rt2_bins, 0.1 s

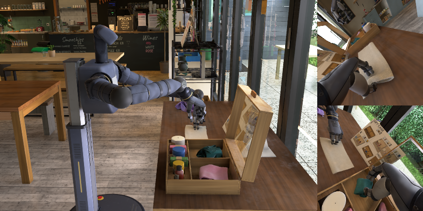R 562 -238 204, 0 0 -100, 86 50 1, 26, tips 15 26 124, 24 67 126, 6 67 125, -10 40 66, -22 39 60. L 591 124 19, 0 -16 -99, 2 99 -16, 28, tips 15 -22 124, 24 -65 125, 6 -66 125, -10 -40 66, -21 -39 60. Base. Camera 472 -1739 743, -6 95 -30, 100 6 -2

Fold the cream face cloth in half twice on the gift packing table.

0 128 128 128 128 128 128 186 128 128 128 128 128 128 128 128 128 128 128 128 128 128 128 128 127 129 127 128 128 201 128 127 128 128 129 128 128 129 128 128 128 128 128 128 128 128 128 128
